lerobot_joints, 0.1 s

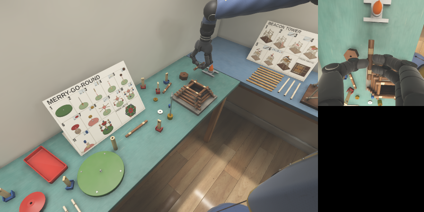R joints 114 14 -125 78 -65 28 -52, 906 -66 127, -1 1 -100, -90 -43 0, 7, tips 0 -17 159, 15 12 160, -15 12 160. Torso joints 569. Base. Camera 81 534 783, 64 -25 -72, -35 -94 1
{"j1.pos": 113.7, "j2.pos": 14.0, "j3.pos": -125.5, "j4.pos": 78.5, "j5.pos": -65.2, "j6.pos": 28.5, "j7.pos": -52.0, "grip.pos": 4, "thumb_x.pos": 0.0, "thumb_y.pos": -17.1, "thumb_z.pos": 158.8, "index_x.pos": 15.2, "index_y.pos": 12.0, "index_z.pos": 160.2, "middle_x.pos": -15.2, "middle_y.pos": 12.2, "middle_z.pos": 160.1, "t1.pos": 568.7, "forward.pos": 0.0, "left.pos": 0.0, "turn_left.pos": 0.0}

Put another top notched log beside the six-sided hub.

{"j1.pos": 111.3, "j2.pos": 14.1, "j3.pos": -126.9, "j4.pos": 73.7, "j5.pos": -64.8, "j6.pos": 28.3, "j7.pos": -56.2, "grip.pos": 0, "thumb_x.pos": 0.0, "thumb_y.pos": -11.1, "thumb_z.pos": 155.8, "index_x.pos": 15.2, "index_y.pos": 7.8, "index_z.pos": 158.3, "middle_x.pos": -15.2, "middle_y.pos": 7.2, "middle_z.pos": 158.1, "t1.pos": 568.1, "forward.pos": 0.0, "left.pos": 0.0, "turn_left.pos": 0.0}
